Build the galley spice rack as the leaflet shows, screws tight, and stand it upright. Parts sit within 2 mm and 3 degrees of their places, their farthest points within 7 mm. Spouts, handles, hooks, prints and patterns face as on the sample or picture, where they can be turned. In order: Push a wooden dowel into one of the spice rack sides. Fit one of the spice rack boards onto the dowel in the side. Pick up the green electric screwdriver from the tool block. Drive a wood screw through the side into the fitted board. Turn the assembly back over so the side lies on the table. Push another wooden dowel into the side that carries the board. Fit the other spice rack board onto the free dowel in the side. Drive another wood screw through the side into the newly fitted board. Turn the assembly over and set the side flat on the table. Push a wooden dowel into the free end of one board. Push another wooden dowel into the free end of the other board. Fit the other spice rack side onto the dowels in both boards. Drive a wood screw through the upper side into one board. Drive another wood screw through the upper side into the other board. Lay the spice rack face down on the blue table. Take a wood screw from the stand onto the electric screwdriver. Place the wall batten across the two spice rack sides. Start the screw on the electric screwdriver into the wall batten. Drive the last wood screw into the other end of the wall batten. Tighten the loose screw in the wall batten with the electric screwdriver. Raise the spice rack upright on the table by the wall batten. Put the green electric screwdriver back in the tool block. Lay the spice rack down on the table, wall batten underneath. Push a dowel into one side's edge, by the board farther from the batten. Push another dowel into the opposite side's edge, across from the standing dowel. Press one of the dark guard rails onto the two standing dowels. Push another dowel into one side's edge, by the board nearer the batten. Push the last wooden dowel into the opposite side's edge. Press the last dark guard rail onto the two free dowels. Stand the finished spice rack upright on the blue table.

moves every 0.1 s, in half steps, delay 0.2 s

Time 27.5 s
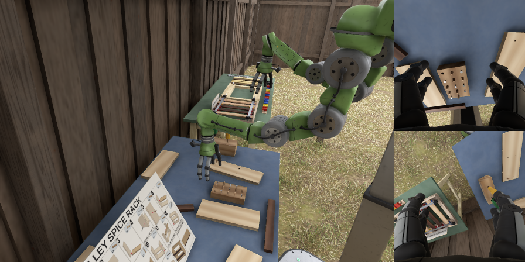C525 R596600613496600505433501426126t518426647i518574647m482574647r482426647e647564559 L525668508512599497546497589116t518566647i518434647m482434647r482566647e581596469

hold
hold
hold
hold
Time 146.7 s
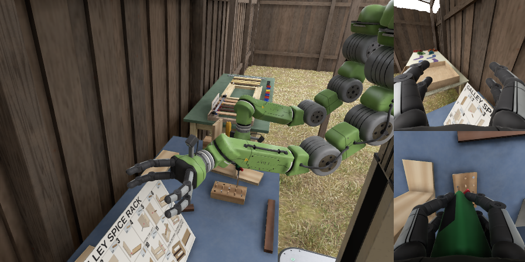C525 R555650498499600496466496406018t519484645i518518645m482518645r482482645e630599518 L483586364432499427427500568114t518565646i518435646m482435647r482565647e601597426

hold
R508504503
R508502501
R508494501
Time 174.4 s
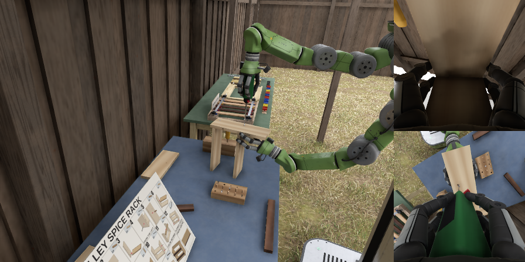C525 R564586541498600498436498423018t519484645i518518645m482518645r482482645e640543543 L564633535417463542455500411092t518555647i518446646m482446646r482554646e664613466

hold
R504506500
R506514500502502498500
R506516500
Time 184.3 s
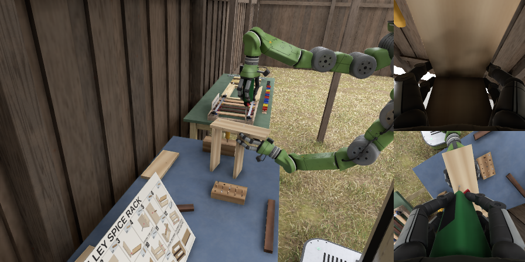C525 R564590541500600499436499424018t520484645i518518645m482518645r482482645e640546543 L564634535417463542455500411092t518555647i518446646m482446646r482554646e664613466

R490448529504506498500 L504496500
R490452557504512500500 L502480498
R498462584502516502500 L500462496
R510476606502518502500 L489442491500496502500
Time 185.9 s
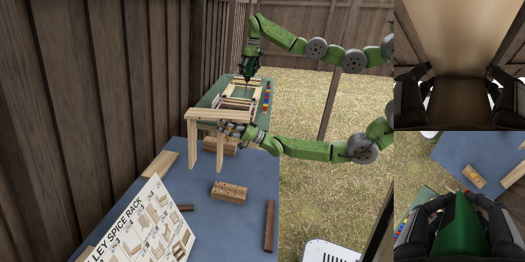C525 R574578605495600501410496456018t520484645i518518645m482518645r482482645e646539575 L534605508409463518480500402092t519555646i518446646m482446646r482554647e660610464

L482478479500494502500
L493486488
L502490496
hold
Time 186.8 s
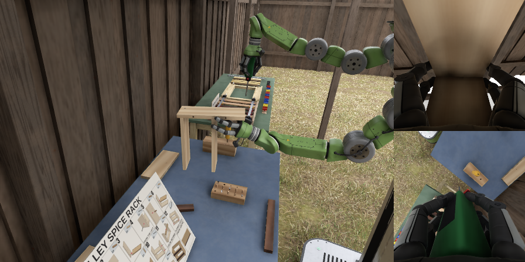C525 R576578607494600501409495458018t520484645i518518645m482518645r482482645e647540577 L528601503408464514485500401092t519555646i518446646m482446646r482554647e657609464

L508492501500500504500
hold
R508494497 L504492500
hold
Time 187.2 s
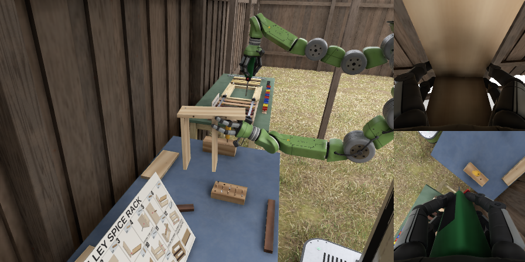C525 R576578607494600501409495458018t520484645i518518645m482518645r482482645e647540577 L528601504408464514485500401092t519555646i518446646m482446646r482554647e657609464

hold
hold
Ri500458474 B501499500
B502498500
B503497500
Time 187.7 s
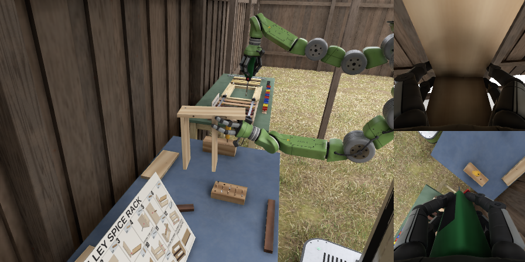C525 R576578607494600501409495458018t520484645i518518645m482518645r482482645e647540577 L528601504408464514485500401092t519555646i518446646m482446646r482554647e657609465

L504494502500500504500 B505496500
B506495500
B507494500
B507494500
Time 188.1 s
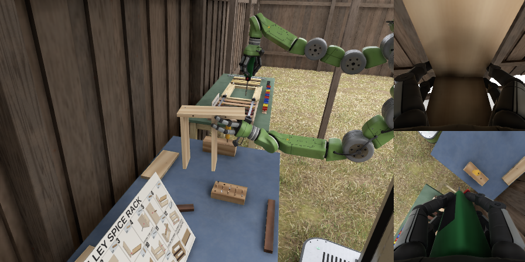C525 R575578608494600501409495458018t520484645i518518645m482518645r482482645e647540578 L528601505408464514485500401092t519555646i518446646m482446646r482554647e656609466

B508493500
B508493500
B508493500
B507493500
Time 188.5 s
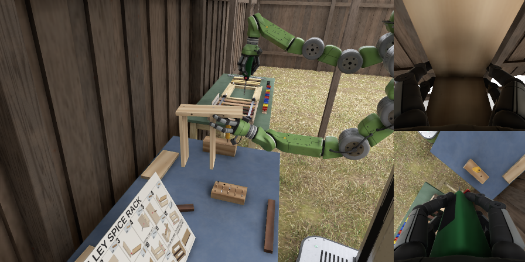C525 R574578613494600501409495458018t520484645i518518645m482518645r482482645e645540582 L526601509408463514485500401092t519555646i518446646m482446646r482554647e654609470

B507494500
B507494500
B507495500
B505495500
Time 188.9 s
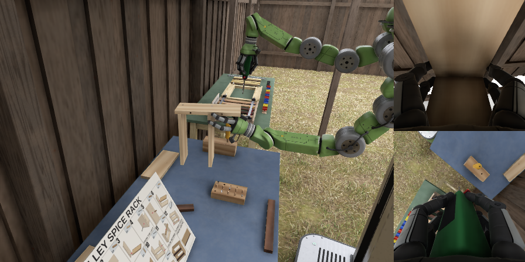C525 R572578617494600501409495458018t520484645i518518645m482518645r482482645e644540586 L525601513408463514485500401092t519555646i518446646m482446646r482554647e653609474

B504496500
B503497500
hold
hold
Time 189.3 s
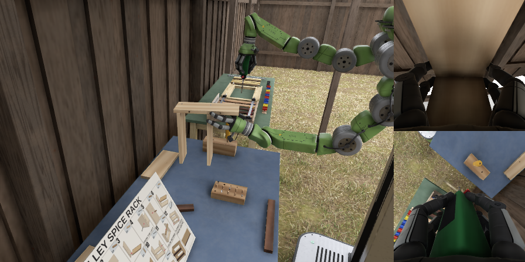C525 R571579619494600501409495458018t520484645i518518645m482518645r482482645e643540589 L524601516408463514485500401092t519555646i518446646m482446646r482554647e652609477

B501499500
B502498500
B504497500
B505497500
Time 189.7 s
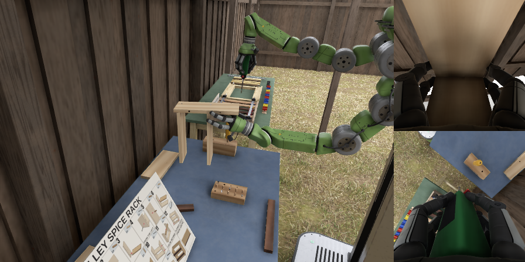C525 R571578620494600501409495458018t520484645i518518645m482518645r482482645e643540590 L524601516408463514485500401092t519555646i518446646m482446646r482554647e652609477

B506496500
B506494500
B507493500
B507493500
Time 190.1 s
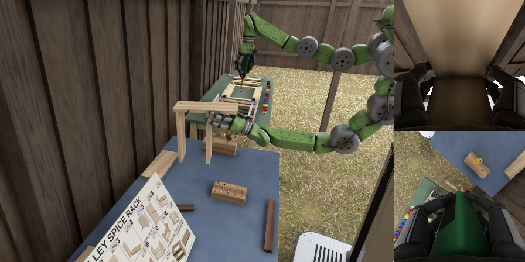C525 R570578622494600501409495458018t520484645i518518645m482518645r482482645e641540592 L522601518408463514485500401092t519555646i518446646m482446646r482554647e650609480

B508494500
B508494500
B508493500
B507493500
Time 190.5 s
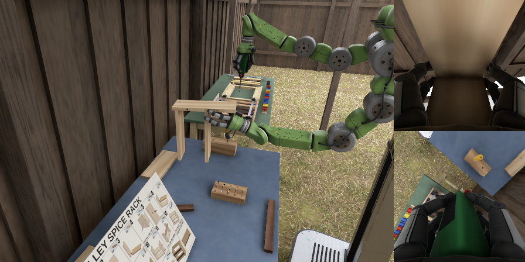C525 R569578626494600501409495458018t520484645i518518645m482518645r482482645e640540596 L521601522408463514485500401092t519555646i518446646m482446646r482554647e649609483

B507494500
B506495500
B506495500
B504496500
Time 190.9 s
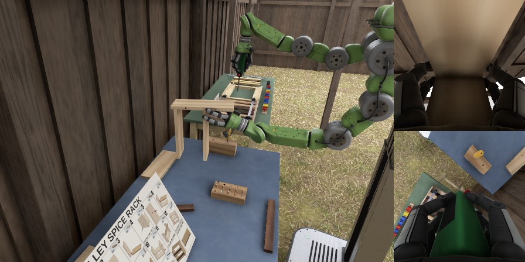C525 R567578630494600501409495458018t520484645i518518645m482518645r482482645e639540600 L519601526408463514485500401092t519555646i518446646m482446646r482554647e648609487

B503497500
B502498500
hold
Li501566478m501569477r501431478
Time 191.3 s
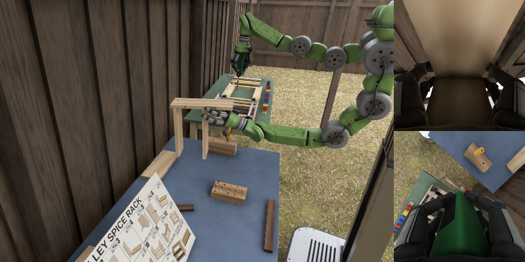C525 R566578633494600501409495458018t520484645i518518645m482518645r482482645e638540602 L519601529408463514485500401092t519555646i518446646m482446646r482554647e647609490

B501499500
hold
hold
hold
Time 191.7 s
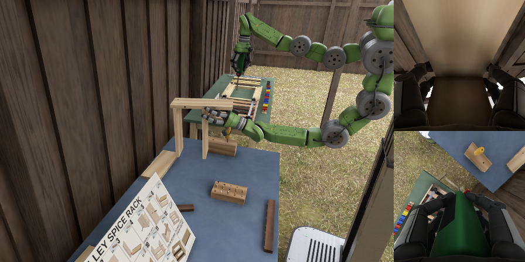C525 R566578633494600501409495458018t520484645i518518645m482518645r482482645e637540603 L518601529408463514485500401092t519555646i518446646m482446646r482554647e647609490

hold
hold
L508498499508500503500
L514504501518500503500
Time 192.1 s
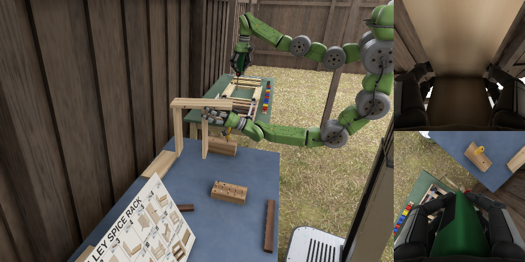C525 R566578633494600501409495458018t520484645i518518645m482518645r482482645e637540603 L518601530408463514485500401092t519555646i518446646m482446646r482554647e647609491

L520510504528502502500
L522512504534502503500
L527516506540500503500
L531518506546500502500
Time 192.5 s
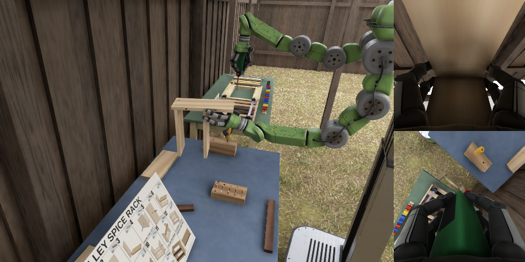C525 R566578633494600501409495458018t520484645i518518645m482518645r482482645e637540603 L520603530408462510485512402092t519555646i518446646m482446646r482554647e647610491

L531518506548500502500
L531518506546500502500
L531518506546502502500
L531520506548502502500
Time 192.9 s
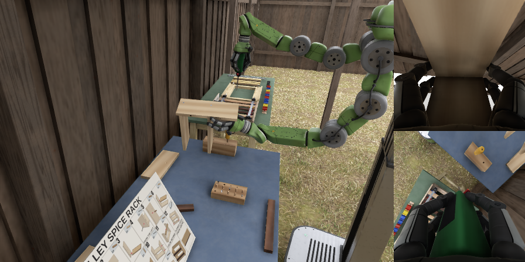C525 R566578633494600501409495458018t520484645i518518645m482518645r482482645e637540603 L526608531408462498485542410093t519555646i518446646m482446646r482555647e648610493

L531520508548500504500
L531518508548500504500
L531520508548500502500
L531518508548500502500
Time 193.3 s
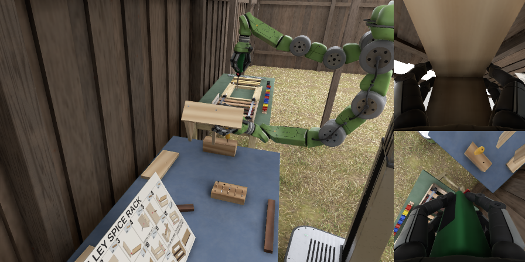C525 R566578633494600501409495458018t520484645i518518645m482518645r482482645e637540603 L531613532408465485485569429093t518555646i518447646m482446646r482555647e648610495

Ri501458473m501458474r501541475 L533520506548498502500
L533522506548498502500
L533524508550500504500
L531524508550500504500
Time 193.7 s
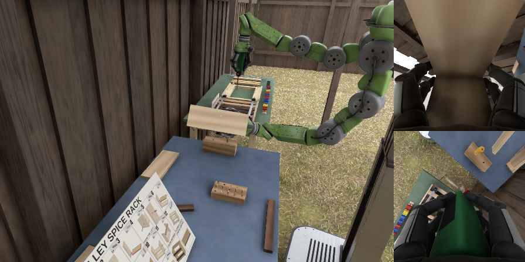C525 R566578633494600501409495458018t520484645i518518645m482518645r482482645e637540603 L537618533408471475485587453093t518555646i518447646m482446646r482555647e648610498

L533526510548498504500
L535528509548498504500
L537532509550500504500
L539534511550500502500
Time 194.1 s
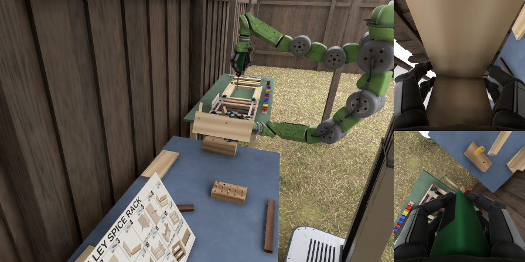C525 R566578633494600501409495458018t520484645i518518645m482518645r482482645e637540603 L544626535408482465485598489093t518555646i518447646m482447646r482555646e649610501

L541538511550500502500
L541540513548500504500
L543544513548500504500
L545546513550500502500
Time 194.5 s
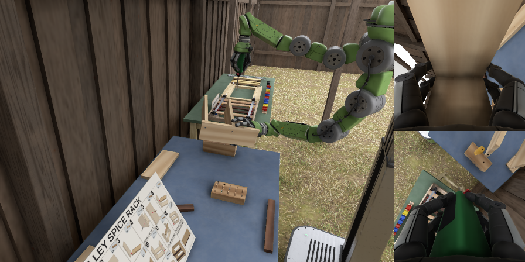C525 R566578633494600501409495458018t520484645i518518645m482518645r482482645e637540603 L552635537408495461486596523093t518555646i518447646m482447646r482555646e651611502

L547548512550500502500
L545548513550500504500
L545548513548502504500
L545550511548502502500
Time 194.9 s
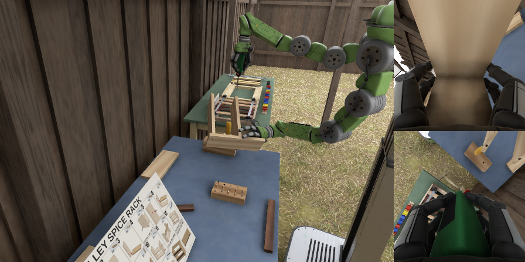C525 R566578633494600501409495458018t520484645i518518645m482518645r482482645e637540603 L560645540408507461485585550093t518555646i518447646m482447646r482555646e653611501

L545550511548500502500
L543548513548500502500
L543550513548500502500
L541548511548500502500
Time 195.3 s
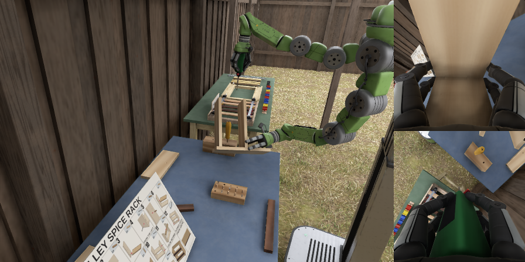C525 R566578633494600501409495458018t520484645i518518645m482518645r482482645e637540603 L570658544408521467485560579093t518555646i518447646m482447646r482555646e656612500

L535546507546500502500
L529542506542500503500
L522536504538500503500
L516530503534500503500
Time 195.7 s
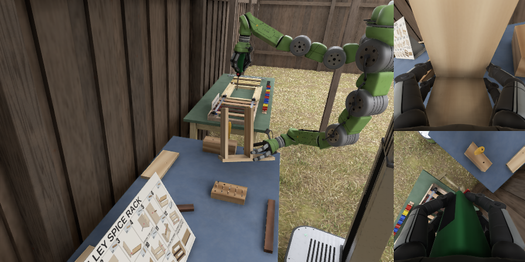C525 R566578633494600501409495458018t520484645i518518645m482518645r482482645e637540603 L578669547408531476485530594093t518555646i518447646m482446646r482555646e658614497

L512526501530500502500
L510524499524500502500
L506524500514500503500
L504528500
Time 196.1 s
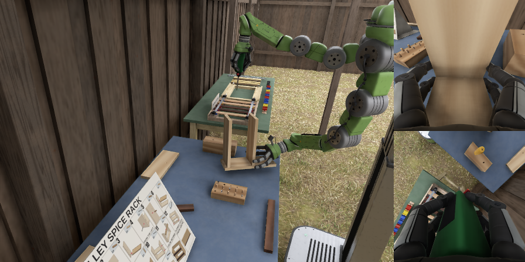C525 R566578633494600501409495458018t520484645i518518645m482518645r482482645e637540603 L581678548408536484485506599093t518555646i518447646m482446646r482555646e660614495

L502524498
L502516498
L502506498
L504500498
